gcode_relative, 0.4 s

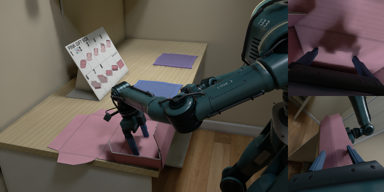R 380 -8 885, 52 82 -23, 42 -1 91, 68. L 485 142 817, -30 1 -95, -2 -100 0, 110. Base. Camera 221 987 1441, 25 -86 -44, -96 -27 -2

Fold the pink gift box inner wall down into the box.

T1 G91 G1 X8.3 Y-0.1 Z-1.2 A-2.5 B12.1 C-3.4 S63.7
T2 G91 G1 X0.0 Y0.0 Z0.0 A0.0 B0.0 C0.0 S110.0
